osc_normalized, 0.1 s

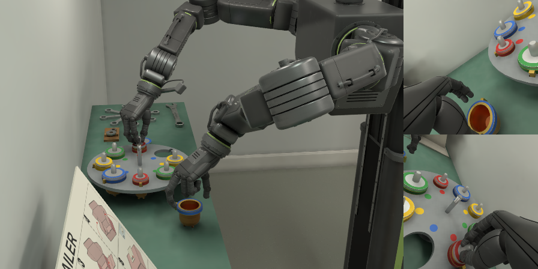R 537 -83 871, 0 0 -100, 76 65 0, 4, tips 13 29 104, 20 45 105, 6 46 105, -9 36 47, -18 35 43. L 435 183 847, 0 0 -100, -95 -30 0, 65, tips 13 -1 105, 20 -78 106, 5 -78 105, -8 -34 55, -18 -33 50. Base. Camera 539 1175 1419, -12 -91 -39, -99 13 1

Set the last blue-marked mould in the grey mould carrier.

[0.001, 0.000, -0.021, 0.000, 0.000, 0.000, 1.00, 0.000, 0.000, 0.000, 0.000, 0.000, 0.000, 0.000, 0.007, 0.003, 0.000, 0.000, 0.000, 0.000, 0.000, 0.000, -0.002, -0.003, -0.023, 0.000, 0.000, 0.000, -0.42, 0.000, -0.007, 0.000, 0.000, 0.007, 0.000, 0.000, 0.008, 0.000, 0.000, 0.000, 0.000, 0.000, 0.000, 0.000, 0.000, 0.000, 0.000]
